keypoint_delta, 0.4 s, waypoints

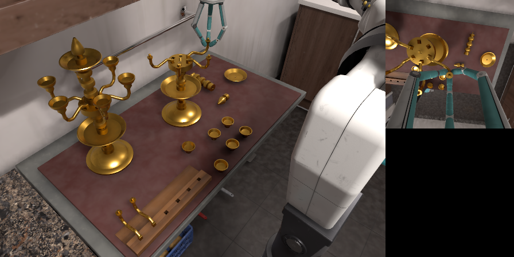R 56 491 913, -3 100 1, 89 2 46, 9, tips 0 -12 198, 10 5 198, -9 4 198. Base. Camera 791, 0 70 71, 100 -1 0

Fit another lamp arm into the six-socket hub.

R500500500508500504492500496t500502499i497497499m502499499 B500500500
